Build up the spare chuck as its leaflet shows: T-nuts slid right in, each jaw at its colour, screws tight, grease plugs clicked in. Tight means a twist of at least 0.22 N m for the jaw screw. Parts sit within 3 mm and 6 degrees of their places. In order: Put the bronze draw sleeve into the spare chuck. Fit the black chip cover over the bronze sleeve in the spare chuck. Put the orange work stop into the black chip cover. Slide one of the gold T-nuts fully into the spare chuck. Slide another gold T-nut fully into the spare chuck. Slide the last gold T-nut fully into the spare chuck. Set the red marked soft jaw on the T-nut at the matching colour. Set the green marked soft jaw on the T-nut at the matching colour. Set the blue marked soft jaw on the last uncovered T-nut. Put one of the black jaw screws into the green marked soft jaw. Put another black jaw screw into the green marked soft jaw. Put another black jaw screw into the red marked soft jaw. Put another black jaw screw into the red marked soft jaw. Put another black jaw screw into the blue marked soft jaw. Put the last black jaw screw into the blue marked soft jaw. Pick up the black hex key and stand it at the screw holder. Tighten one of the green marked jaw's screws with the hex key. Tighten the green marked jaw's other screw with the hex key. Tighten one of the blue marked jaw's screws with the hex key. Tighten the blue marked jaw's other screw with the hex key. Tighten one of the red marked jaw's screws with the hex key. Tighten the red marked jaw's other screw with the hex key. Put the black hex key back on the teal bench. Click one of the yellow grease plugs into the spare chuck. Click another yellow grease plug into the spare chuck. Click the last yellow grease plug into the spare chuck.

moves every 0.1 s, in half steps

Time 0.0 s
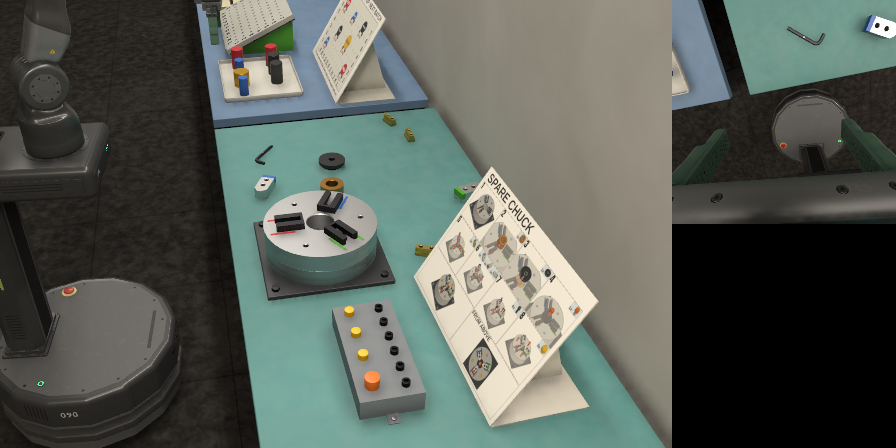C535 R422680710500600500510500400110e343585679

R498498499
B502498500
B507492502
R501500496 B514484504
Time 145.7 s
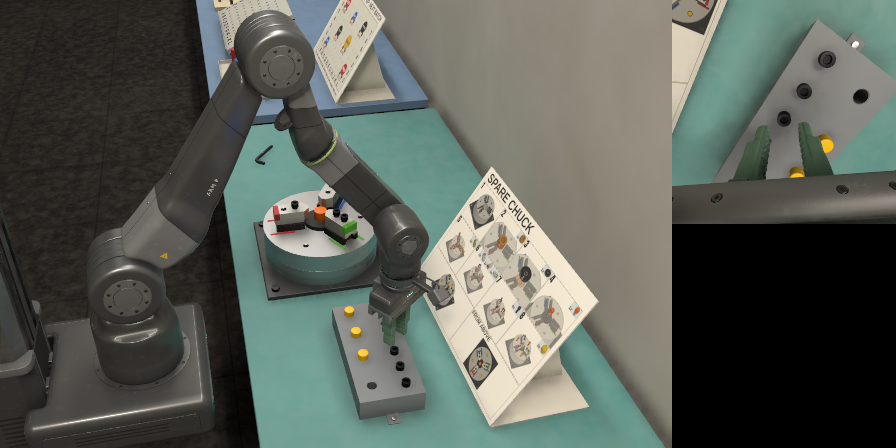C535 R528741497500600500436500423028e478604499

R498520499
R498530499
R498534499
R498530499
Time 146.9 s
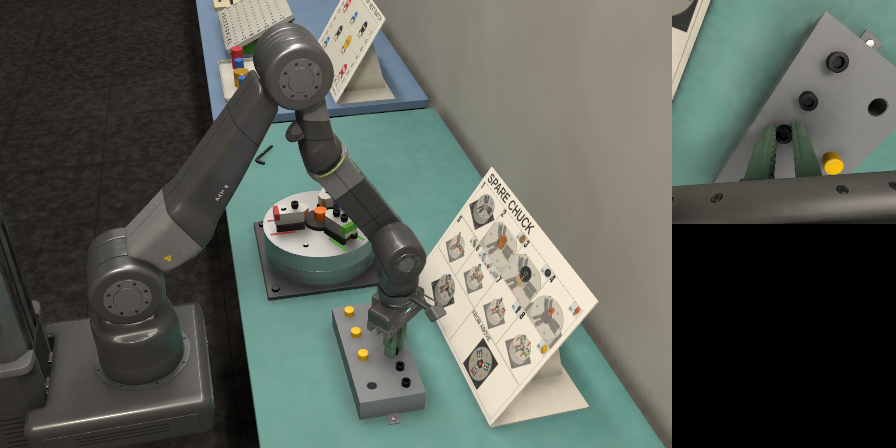C535 R527750497500600500436500423015e485609501

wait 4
R498482499
R497460501
R495432503500498500500
R490418511499492502500
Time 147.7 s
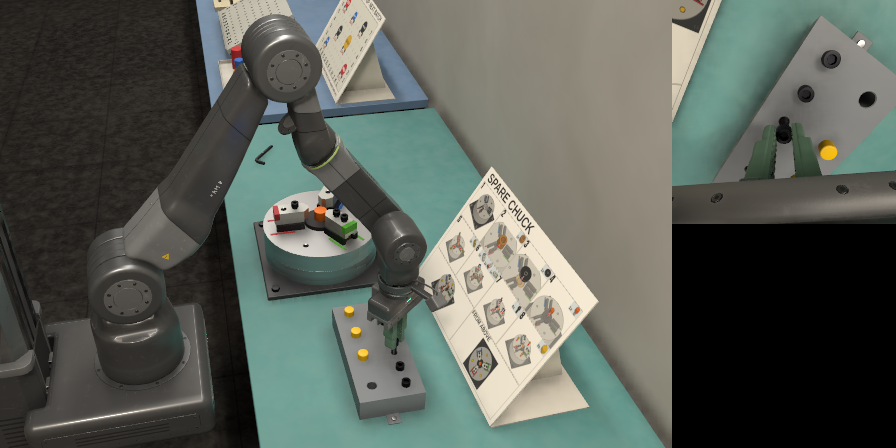C535 R527742498500600500437500423015e479604500

R472430539500480500500
R454452569500466500500
R439466589500454500500
R432470598499448502500
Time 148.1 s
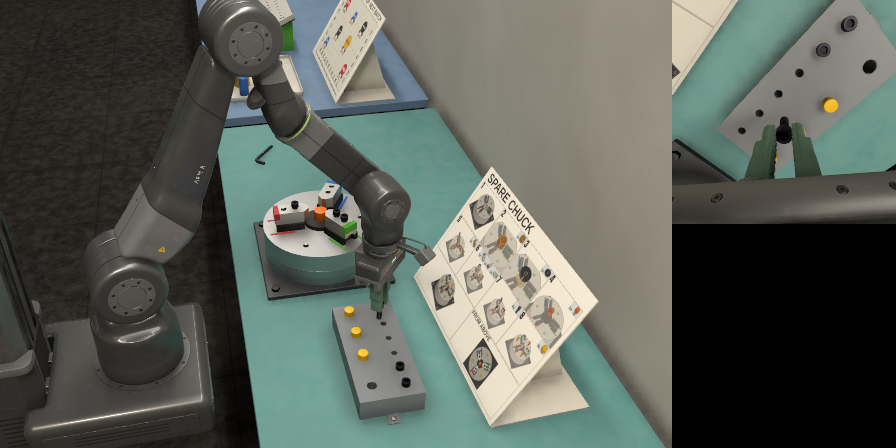C535 R519730511501600500456500410015e465596504

R431470601500448500500
R431470601502448501500
R429470601501446503500
R429470601501446503500
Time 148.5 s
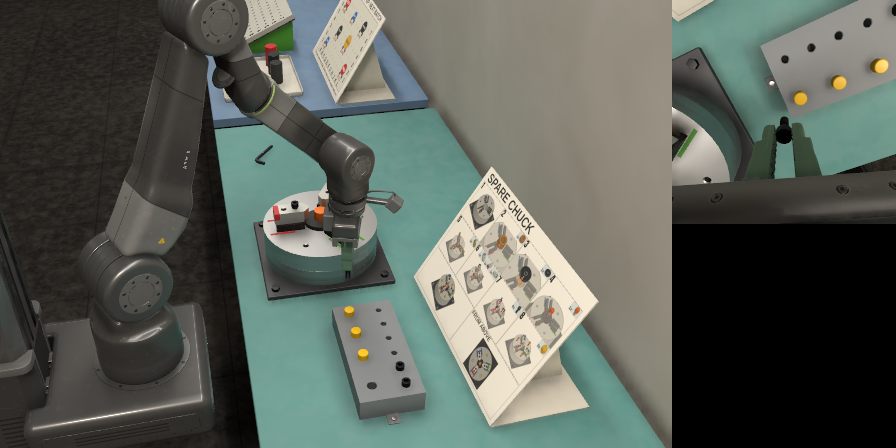C535 R504724533500600499495499400015e452592511

R430472603502448501500
R431472601502448501500
R431470601502446501500
R433470602502446501500
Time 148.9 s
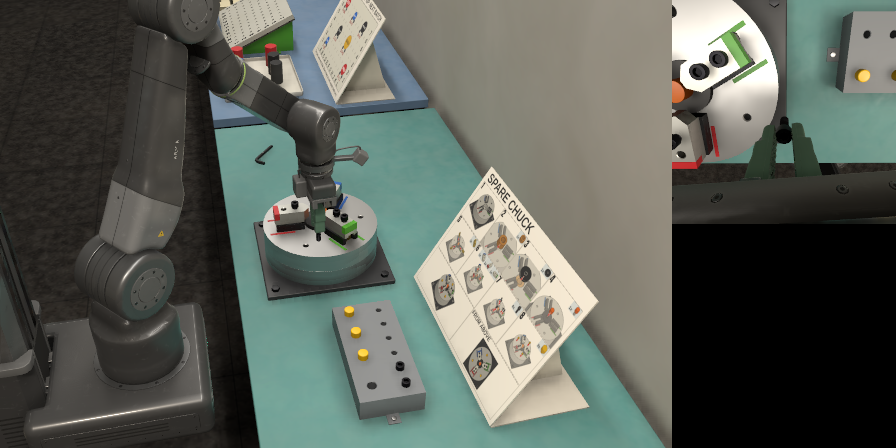C535 R489718555501600500534500406015e441590516

R431470601500448500500
R431472600499448502500
R441480590501454503500
R453492573502462501500
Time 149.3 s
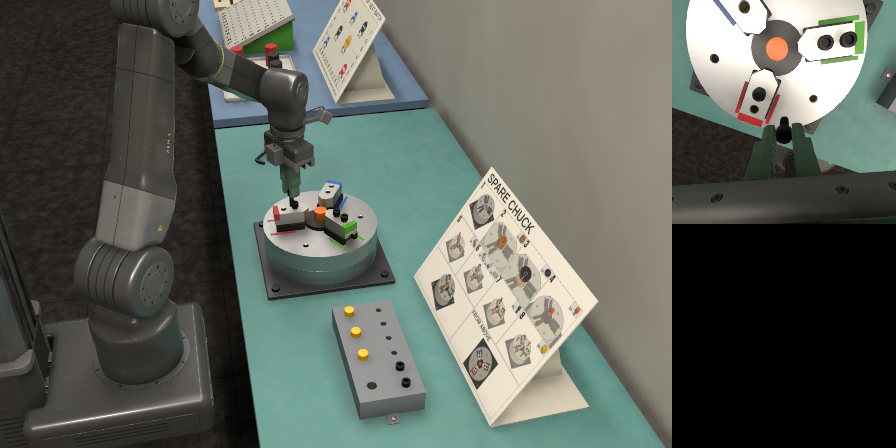C535 R475712576500600499566499425015e434591522

R471510543502476501500
R486524518502490501500
R497520503
hold
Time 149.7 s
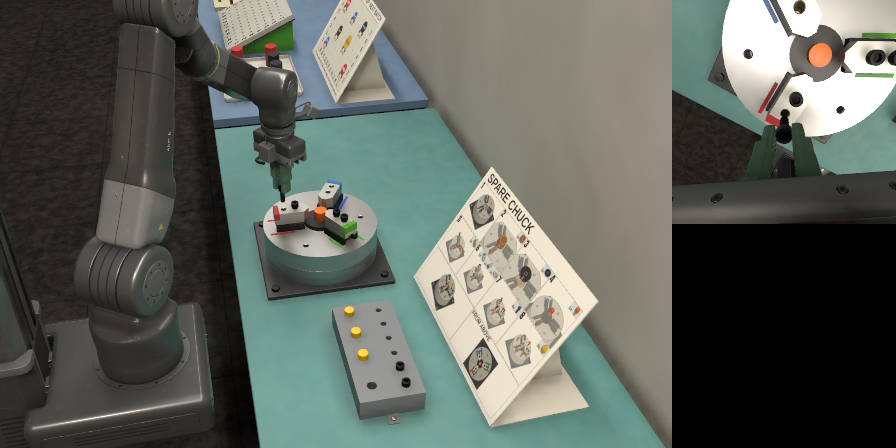C535 R471716583500600500574500433015e433593527

R501498498500500500500
hold
R501500498
R499510496
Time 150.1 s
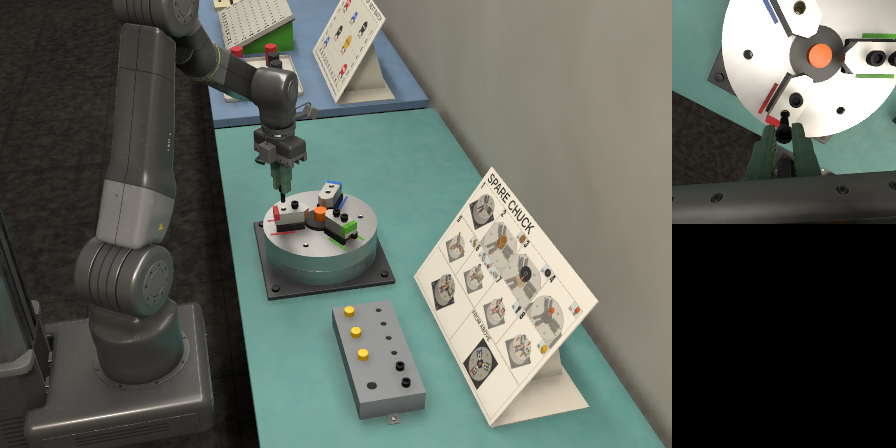C535 R471716583500600500574500433015e433594527

R499520496
R501524498
R501524498
R501528498
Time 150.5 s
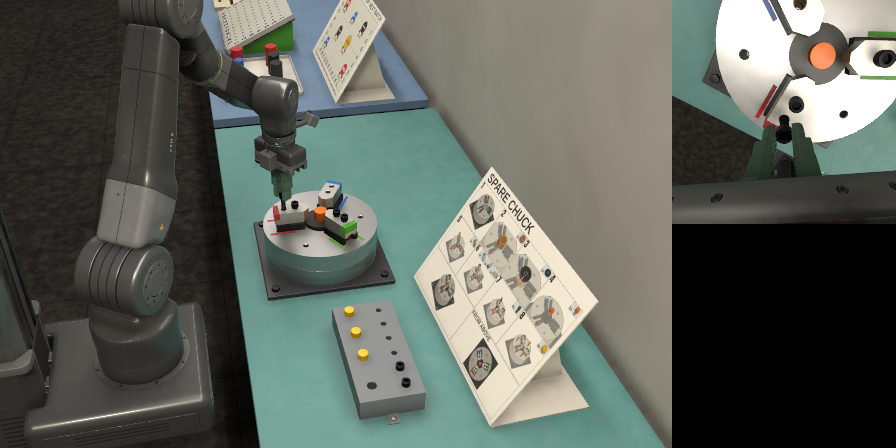C535 R471721583500600500574500433015e434595530

R501530498
R499526497
R499518497
hold
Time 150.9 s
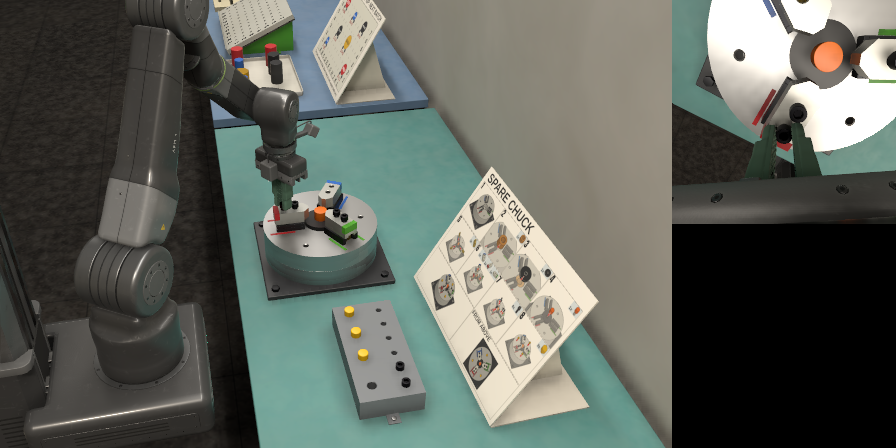C535 R471726583500600500574500433015e436598534

R501502498502508501500
R501502498500546500500
R501502498500588500500
R498502499500608500500
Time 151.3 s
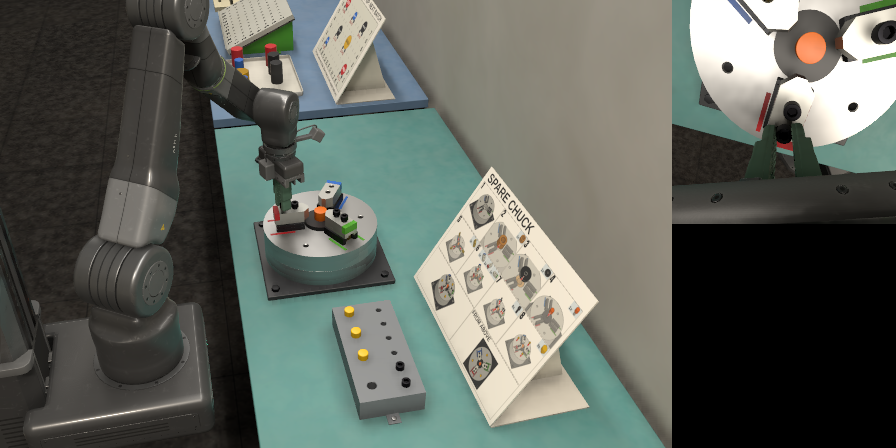C535 R471726583500600500548500412015e436598534

R499502497500612500500
R501502498500614500500
R501502498500606500500
R501502498500566500500
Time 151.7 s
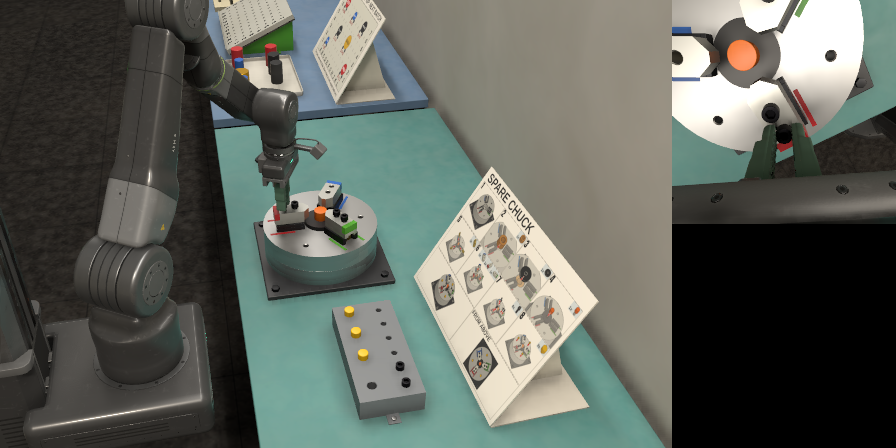C535 R471727583501600500469500405015e435598534

R501502498502524501500
hold
hold
R501502498499500502510
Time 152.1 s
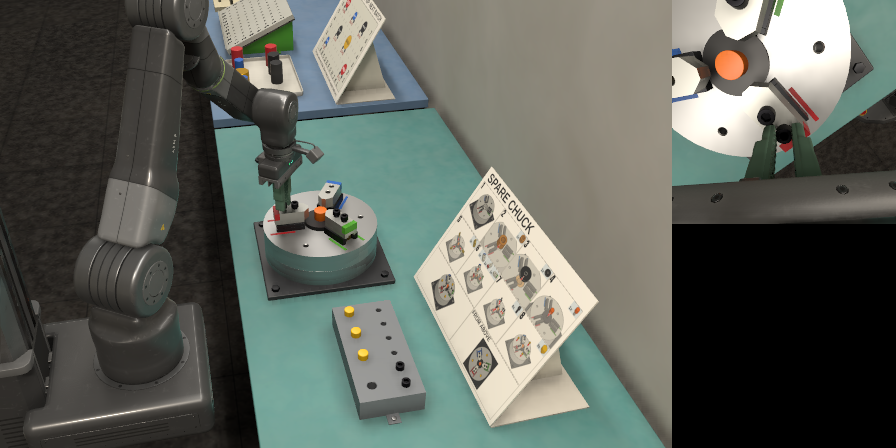C535 R471727583501600501459501409015e435598534

R501502498499500502507
hold
hold
R499498497
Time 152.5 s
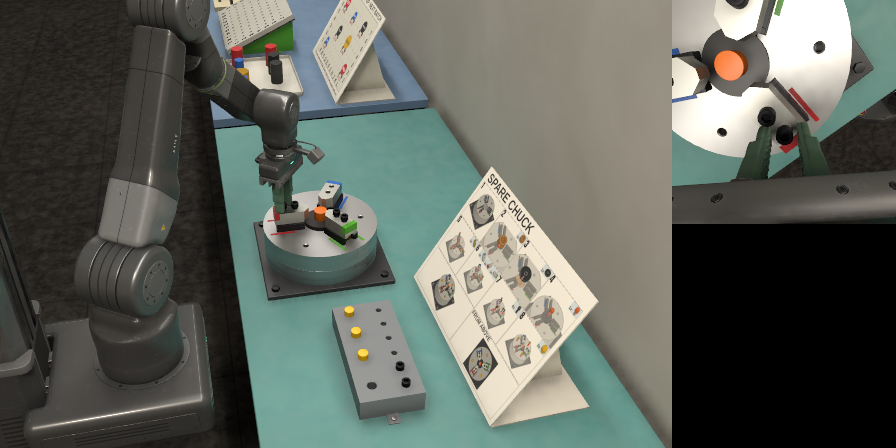C535 R471727583500600500459500409025e436598534

hold
hold
hold
R501496498
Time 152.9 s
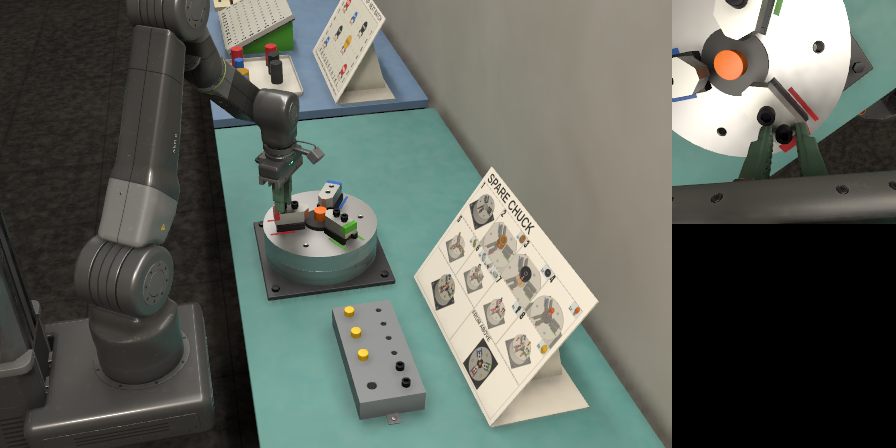C535 R471727583500600500459500409022e436598534

R501484498
R502470494
R513464475
R529470451500502500506
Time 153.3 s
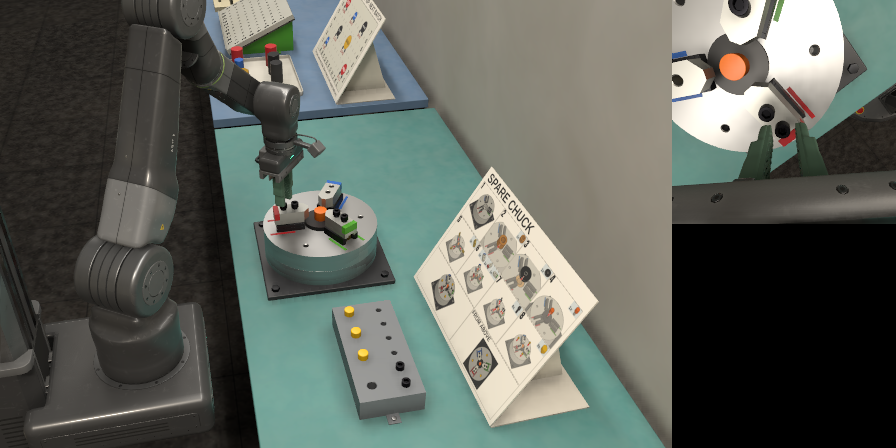C535 R472722581500600500459500409022e435595529

R546490425
R558508406
R563516397
R565518393
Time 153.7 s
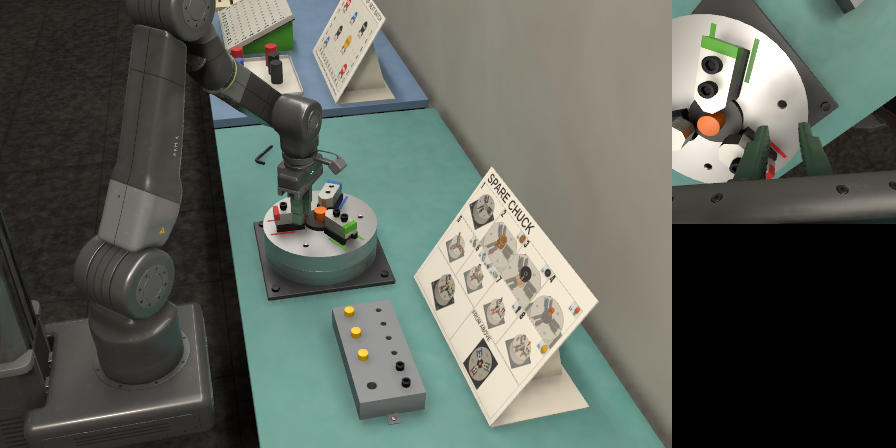C535 R484722562499600501458500409028e441593521

R563518392
R562518394
R564516395
R566516395
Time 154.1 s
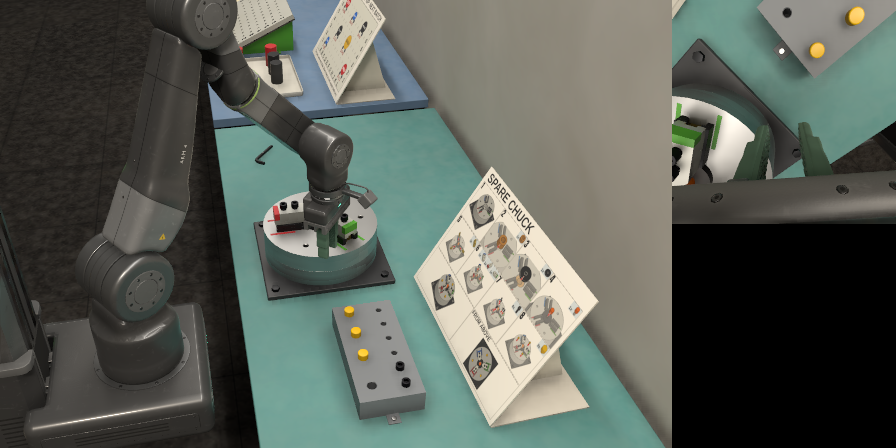C535 R498726539499600501458501409028e450593514

R565518393
R565518393
R564518395
R564518395
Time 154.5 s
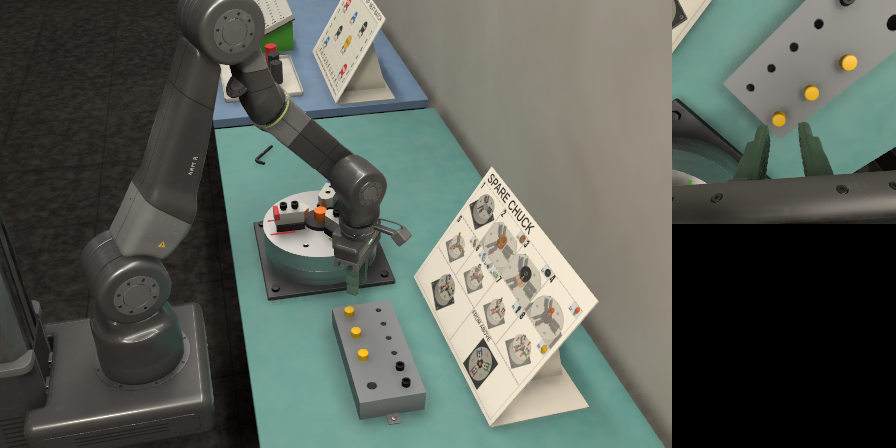C535 R512730517499600501458501409028e461595506

R564518395
R563518397
R559522404
R551528416
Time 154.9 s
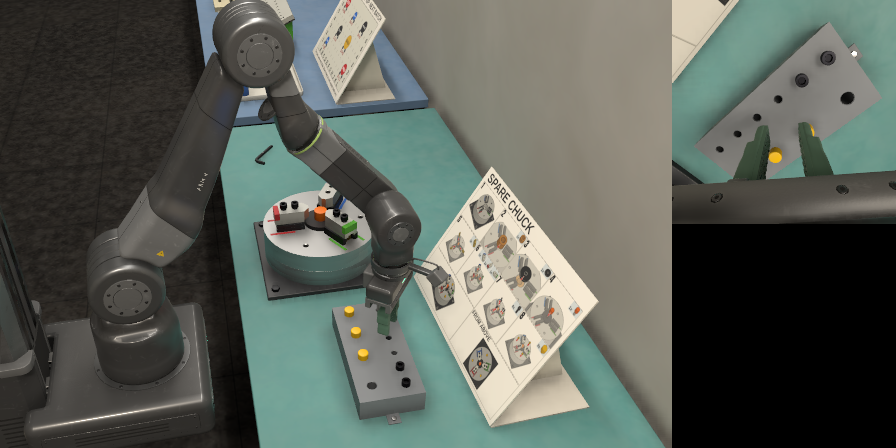C535 R525734495499600501458501409028e473599496

R532532447
R514532477
R504520495
hold
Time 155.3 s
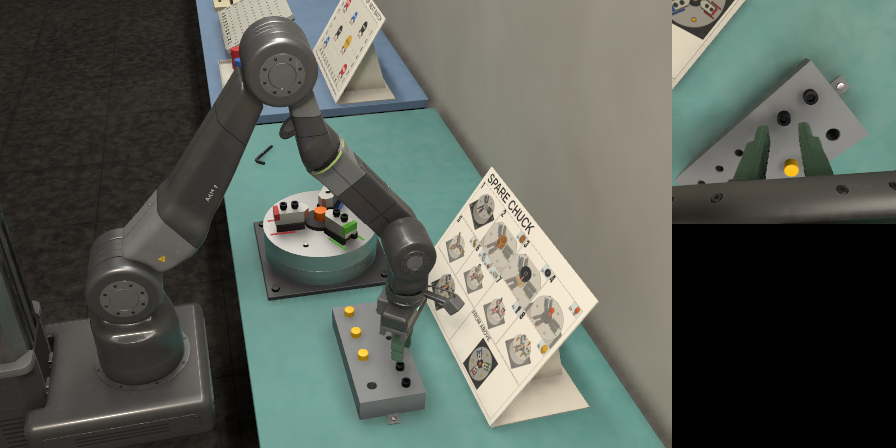C535 R530741487499600501458500409028e480604494

hold
hold
R498508499
R498520499
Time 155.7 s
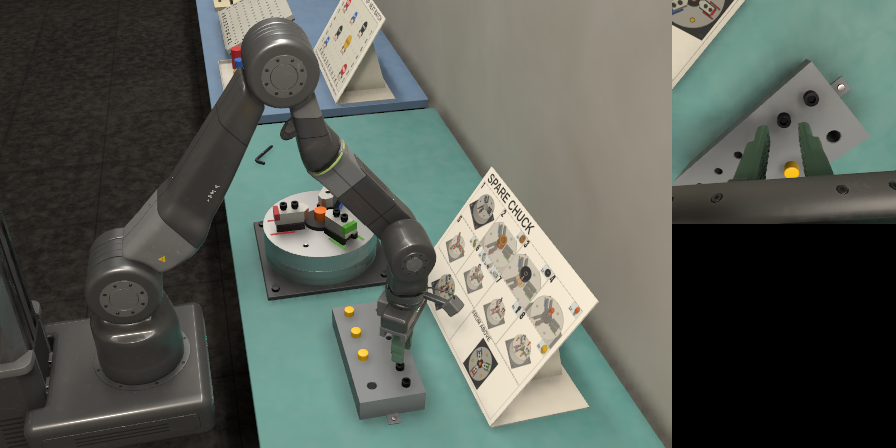C535 R530742487500600500458500409028e481604494

R497532501
R497536501
R496530501
R496522499
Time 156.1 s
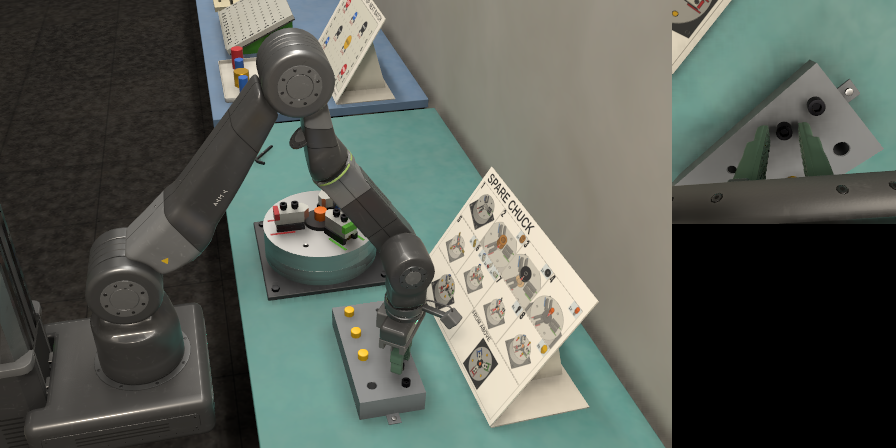C535 R530749488500600500458500409028e486608495

hold
R498502499
hold
R498498499498500499472
hold
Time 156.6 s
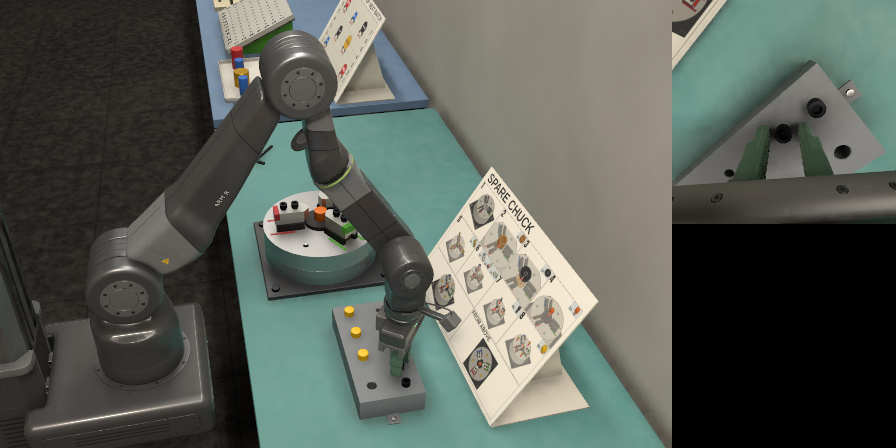C535 R529750487500600500458500409028e487609495

hold
hold
hold
hold
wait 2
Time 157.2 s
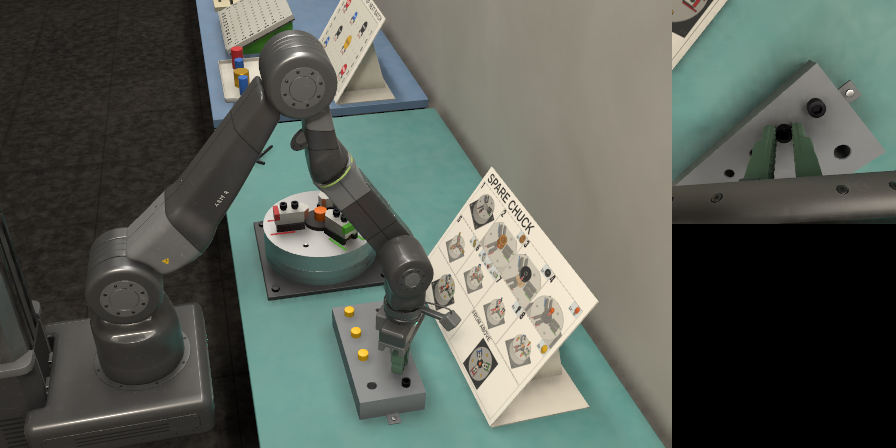C535 R529750487500600500458500409015e487609495

R500484500
R499466502
R497436501
R496414507
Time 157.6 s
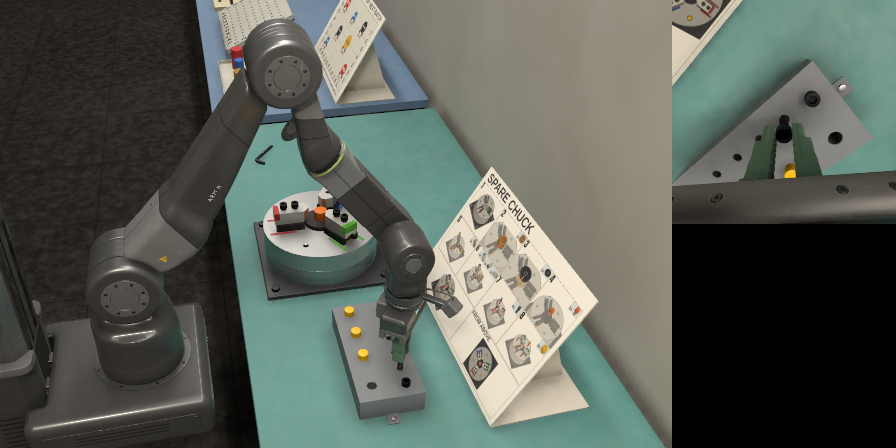C535 R529740488500600500458500409015e481605494

R489406528
R482414555
R472438584
R466462603
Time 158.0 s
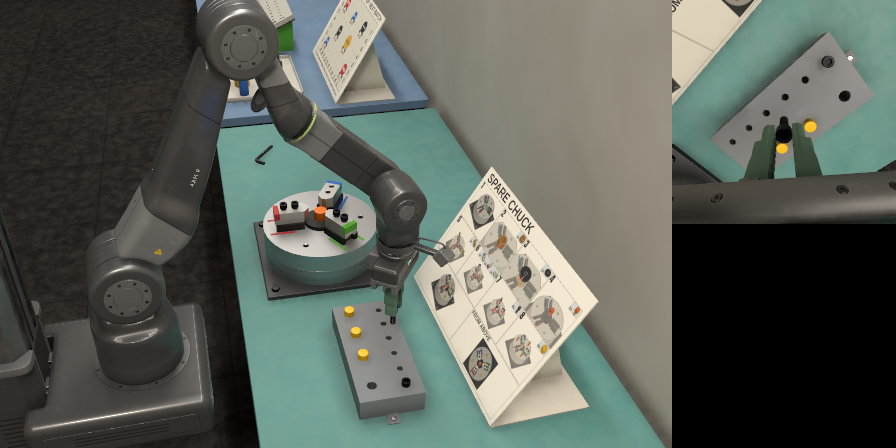C535 R525724502500600499458499409015e466596497

R463474612
R462476614
R463478612
R463478612
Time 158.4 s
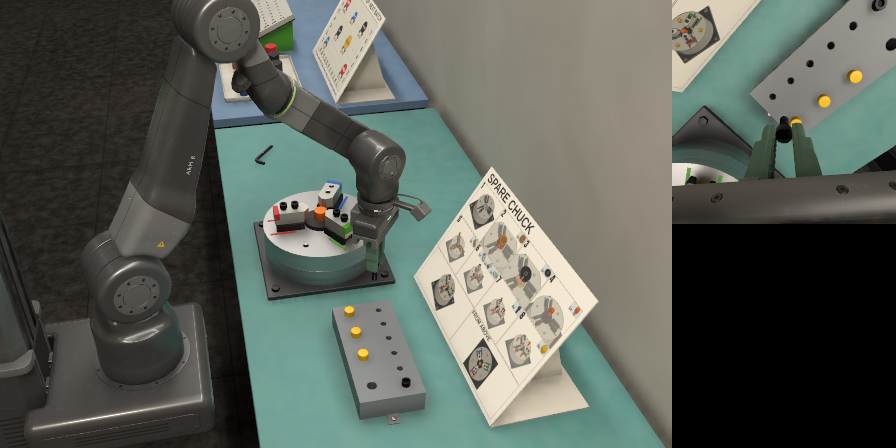C535 R518719526500600499458499409015e458593506

R465478613
R465478613
R463478612
R462478614
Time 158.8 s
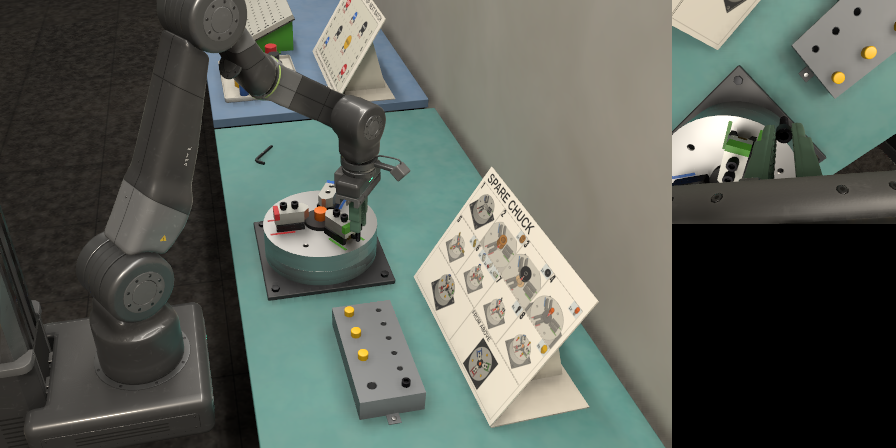C535 R510715551500600499458499409015e452594515

R463478612
R463478612
R463478612
R465476613
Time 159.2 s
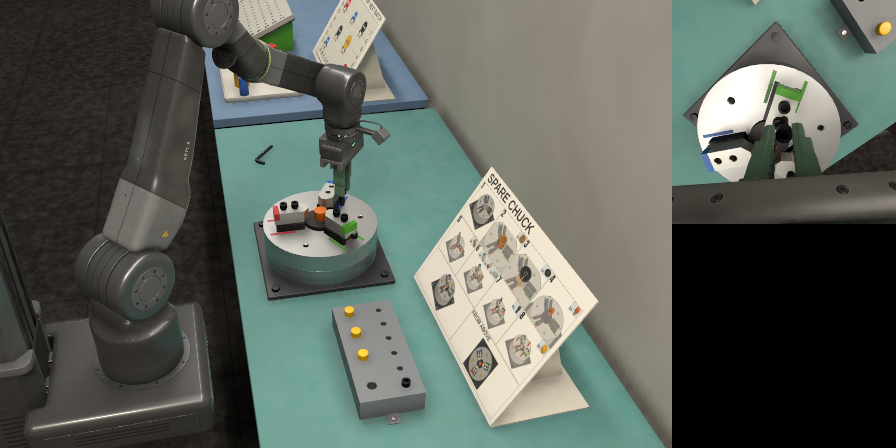C535 R502710576500600499458499409015e448596524

R466478611
R465488606
R471516587
R479542565
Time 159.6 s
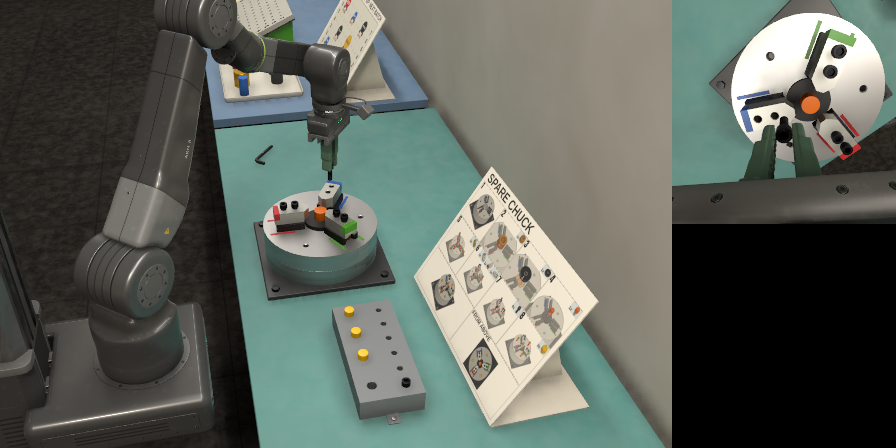C535 R496711597500600499458499409015e446602536

R489548534
R494536511
R499518497
hold
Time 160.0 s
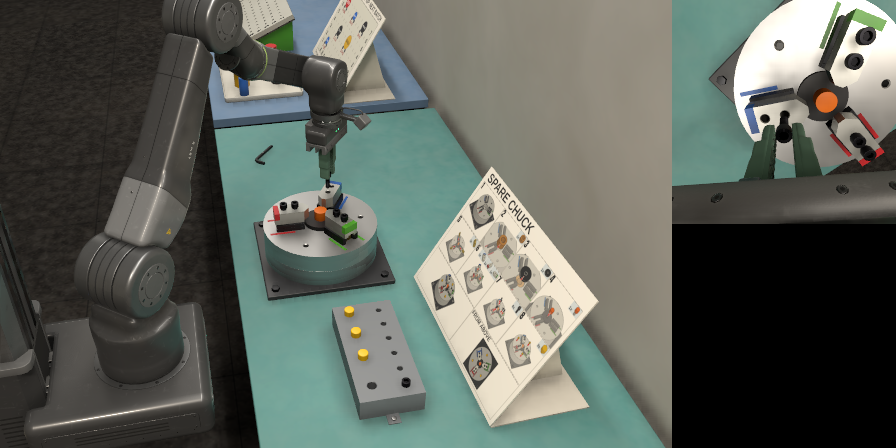C535 R495717600500600499458499409015e447606541

R499500497
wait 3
R499496496
hold
R499498496
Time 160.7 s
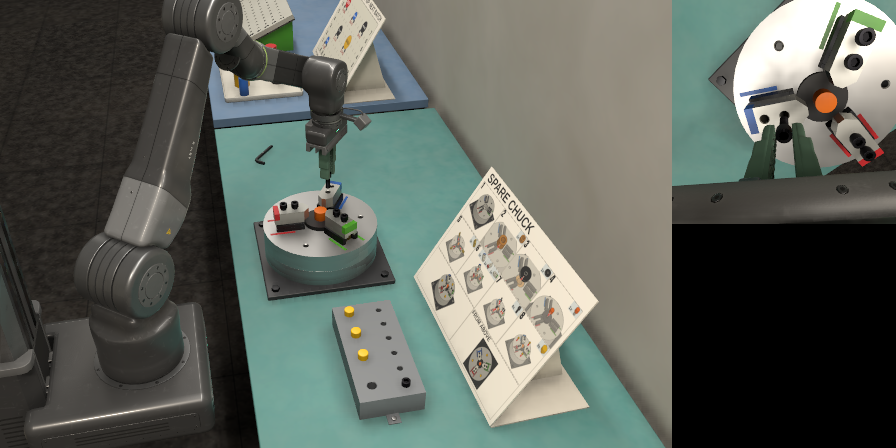C535 R495717600500600499458499409015e447606541

hold
hold
hold
R497506497
R497514497
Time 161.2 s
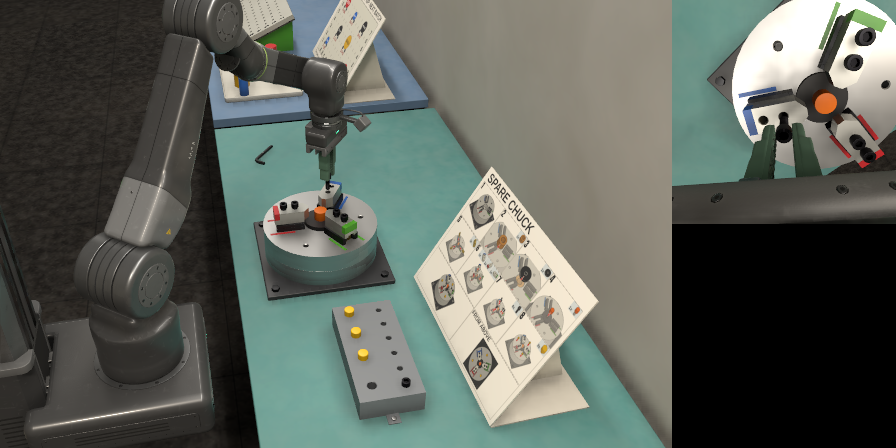C535 R495719600500600499458499409015e447606541

R499518497
R499518497
R499522497
R499526497
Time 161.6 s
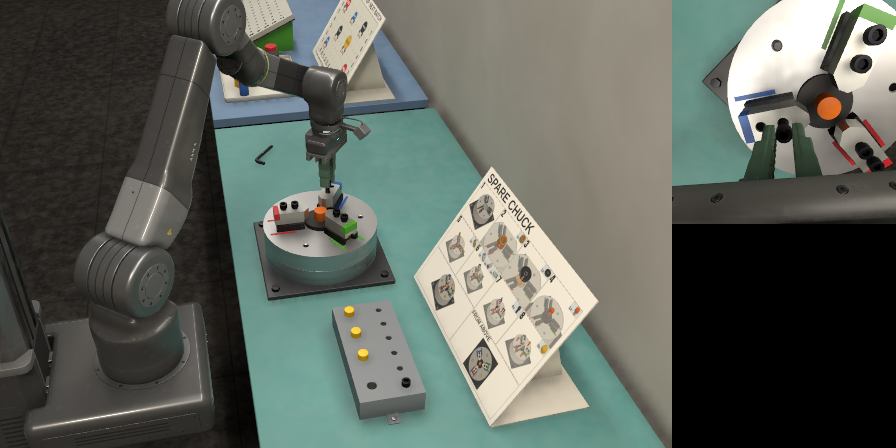C535 R495724600500600499458499409015e448608543

R499522497
R499514497
hold
R497500495500508500500
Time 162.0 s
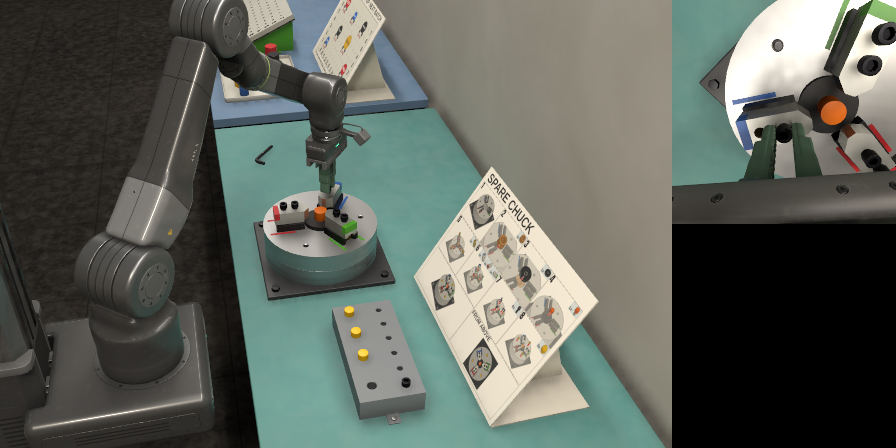C535 R495726600500600500458500409015e449609545

R499500497500546500500
R499500497500588500500
R499500497500608500500
R499500496500612500500
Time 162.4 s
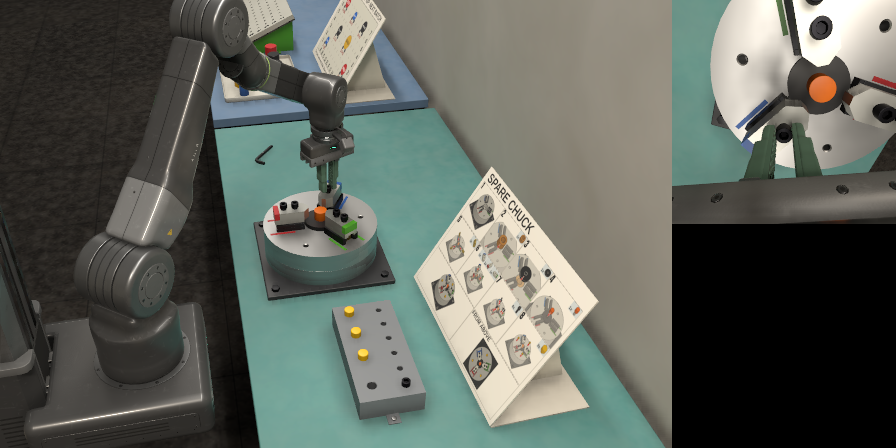C535 R495726600500600500412500452015e449609545

R499500496500614500500
R499500496500606500500
R497500495500566500500
R497500495500524500500
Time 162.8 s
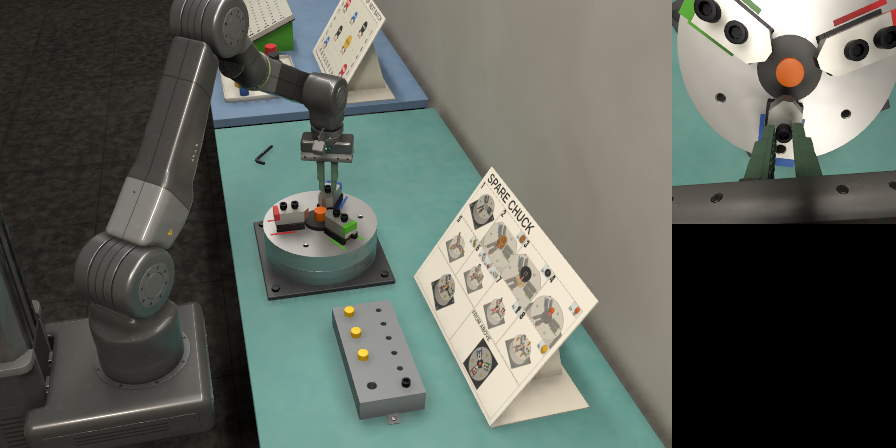C535 R495726600500600500401500511015e449609544

hold
hold
R499502497500500500510
R499502497500500500507
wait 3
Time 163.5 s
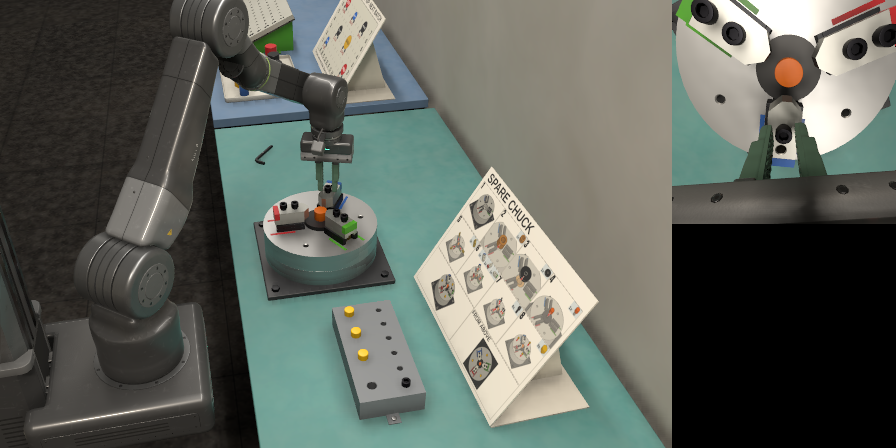C535 R495727600500600500401500511022e449609545

R499498497
hold
hold
hold
hold
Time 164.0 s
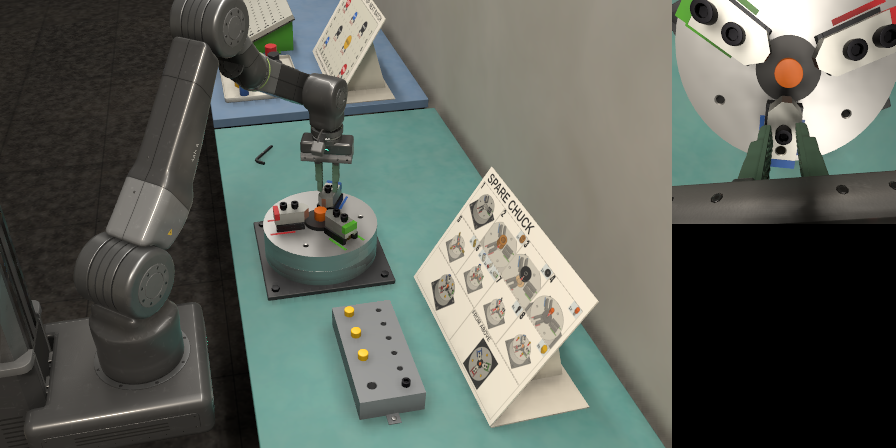C535 R495727600500600500401500511022e449609545

R499488497
R499472497
R502450486500496500500
R507432466500488500500
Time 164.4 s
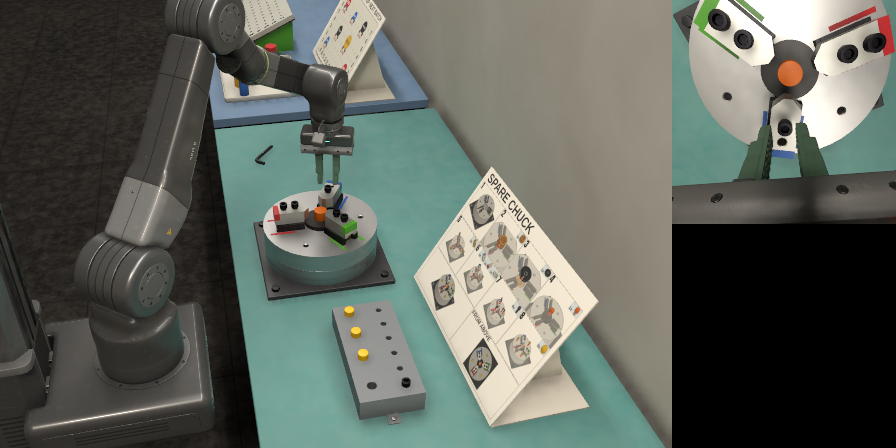C535 R496719598500600500400500509022e448607542

R517442436500476500506
R527478404500462500500
R534508385500452500500
R536518379498450499500
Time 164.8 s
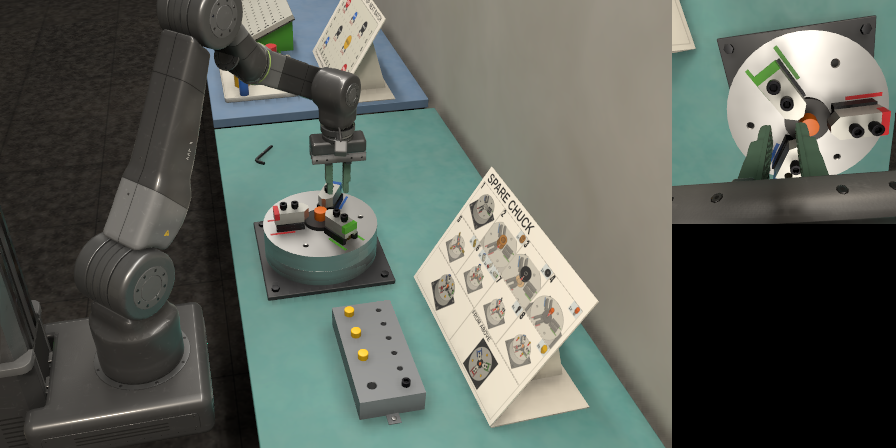C535 R502716577500600501402500479027e448599530

R536522377498450499500
R536522377500448500500
R534522377500448500500
R534522377498448499500
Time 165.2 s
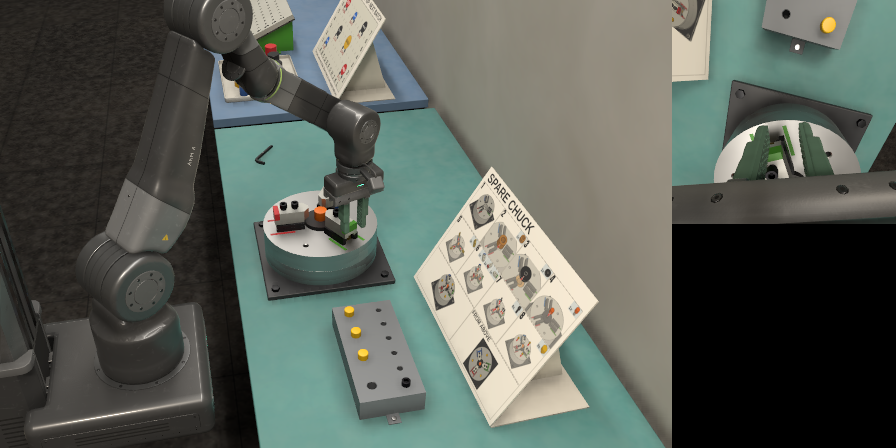C535 R510721551499600501417500444028e453596519

R534522377498448499500
R536522377499450497500
R536522377499450497500
R536522377498448499500
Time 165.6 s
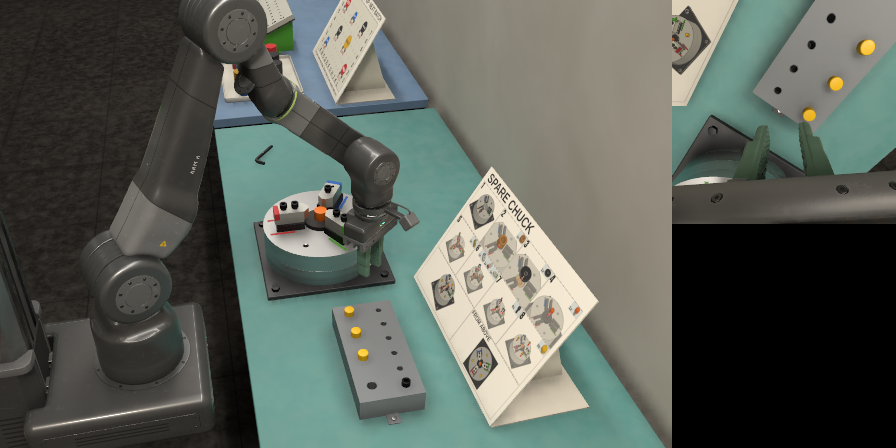C535 R517726524500600500444500417028e460595510

R536522377500448500500
R536522377500448500500
R536522377498448499500
R536522377499450497500
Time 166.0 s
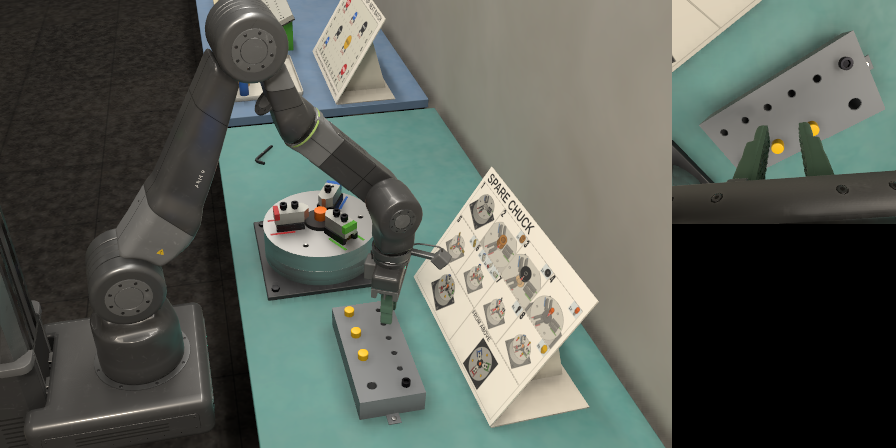C535 R525731498500600501480501402028e469597499

R536524383499452497500
R532528395498456499500
R524532421498466499500
R512536458498482499500
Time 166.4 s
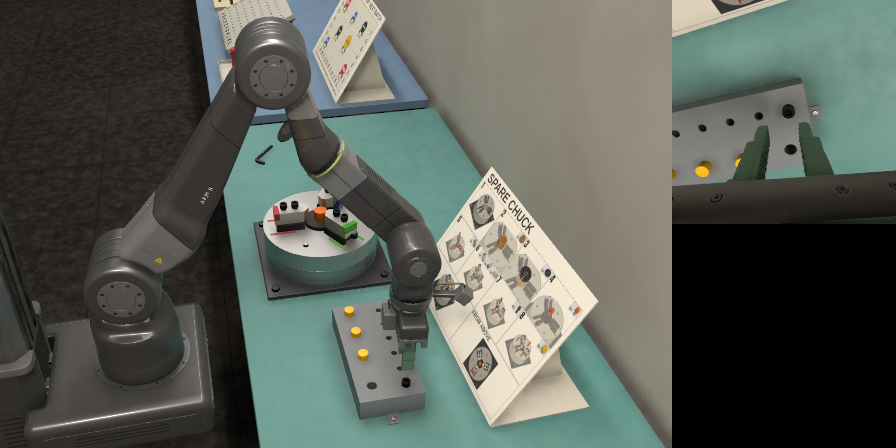C535 R531738478500600501508501400028e479602488

R502528486
R501512498
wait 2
R497500501
hold
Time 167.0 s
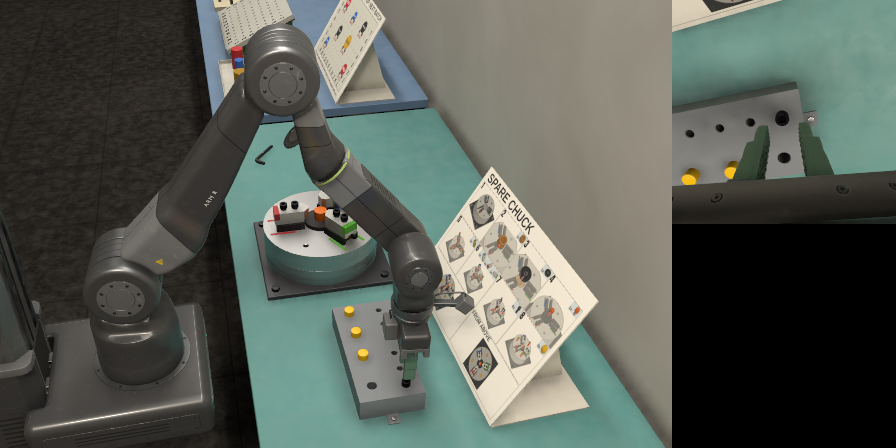C535 R532740477500600500509500400028e482604488

R497504501
R499514502
R499526502
R499534504
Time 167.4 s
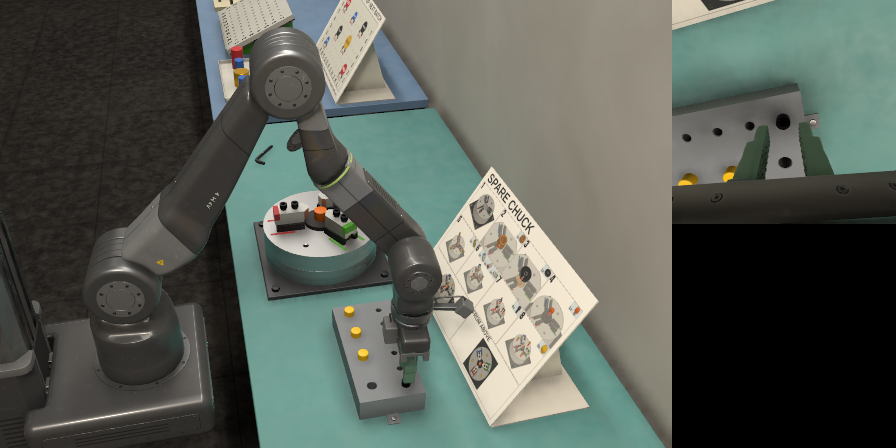C535 R532744478500600500509500400028e484606488

R497534503
R497528501
R498518499
hold
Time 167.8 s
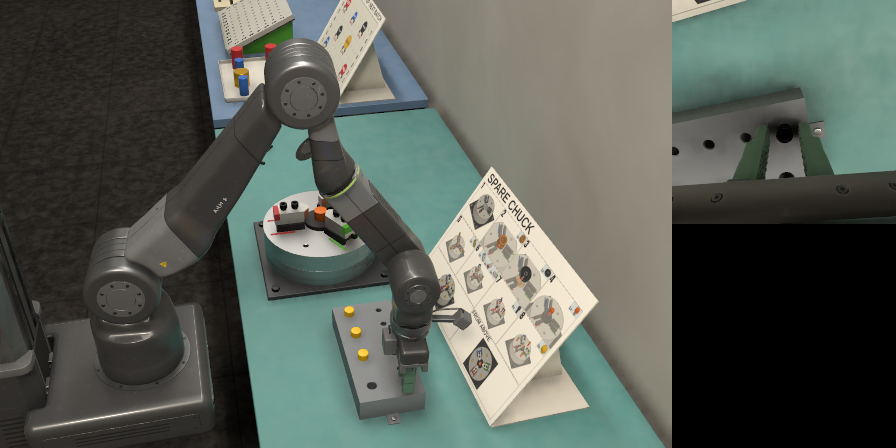C535 R532750478500600500509500400028e489610489

hold
R498498499500498500472
hold
hold
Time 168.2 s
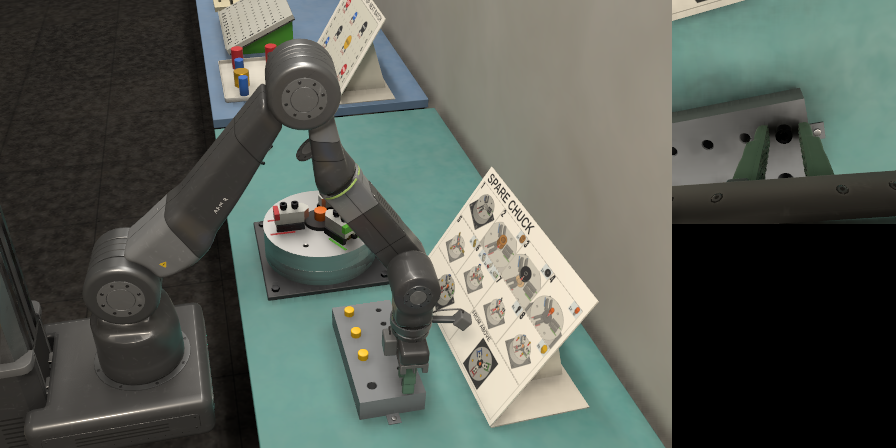C535 R532750478500600500510500400028e489610489

hold
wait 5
R497500501
R499500504
hold
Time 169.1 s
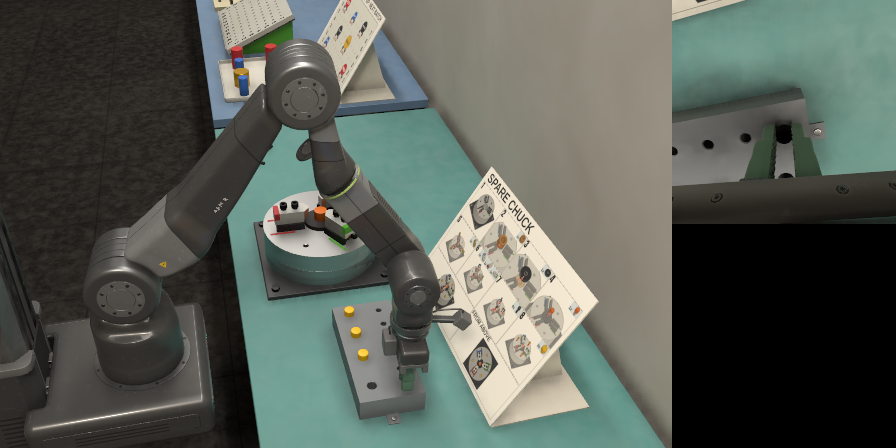C535 R532750478500600500510500400015e489610489

hold
R497500501
hold
R497498501
R497484501
R497466501
